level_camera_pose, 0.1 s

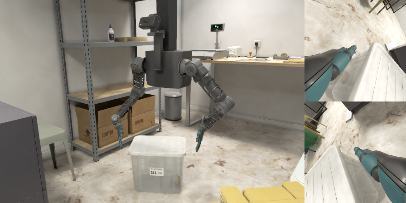R -194 752 1809, 90 32 -30, -43 55 -71, 28, tips 55 104 75, 27 144 96, 4 150 106, -18 145 98. L 276 749 1751, -95 32 -5, -23 -57 79, 29, tips 55 -104 74, 27 -143 96, 4 -153 101, -18 -145 98. Base. Camera 1101, 0 24 97, 100 2 0
R451688702590532470457555429028t500500500i500500500m500500500r500500500 L569687688405532495477443579029t500500500i500500500m500500500r500500500 B500500500

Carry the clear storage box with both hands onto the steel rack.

R451696701589533470457542420028i500499500m500503495 L568695686406532493479456587029m499499499r500499499
